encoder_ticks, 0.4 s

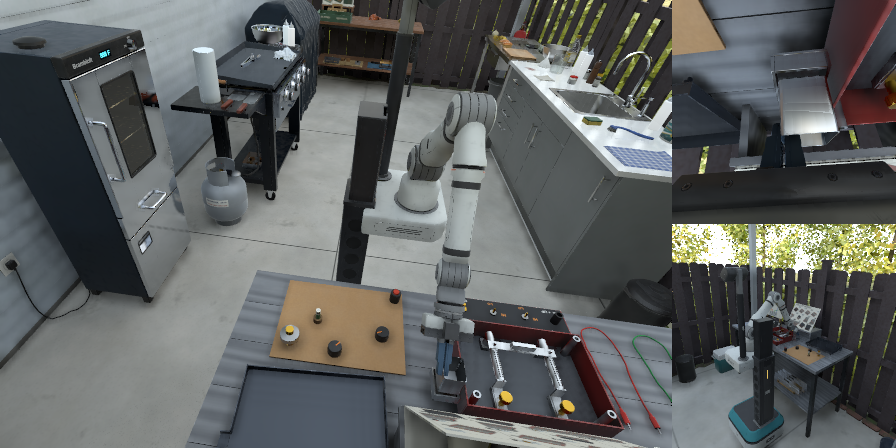R joints 86 40 110 10 -14 -8, 92 -657 960, 0 -70 -72, 100 0 0, 2. Torso joints 568. Base. Camera -154 -1118 1726, -5 77 -63, 99 12 7
3030,2500,3303,2167,1884,1960,2,568,0,0,2048

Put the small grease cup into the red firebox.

3032,2508,3301,2146,1882,1983,0,568,0,0,2048
